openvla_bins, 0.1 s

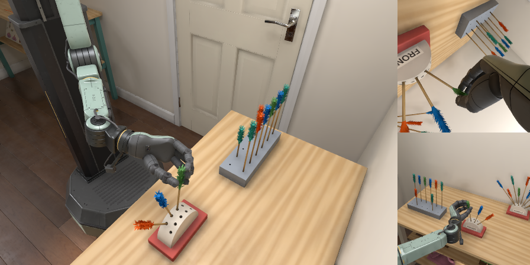R -49 117 679, 56 57 -61, 81 -20 55, 12, tips 20 41 149, 27 72 150, 5 72 150, -16 71 146. Base. Camera 1492, 1 -74 -68

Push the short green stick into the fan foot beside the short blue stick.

129 129 130 125 126 130 0 128 128 128 128 128 128 128 128 128 128 128 128 128 128 128
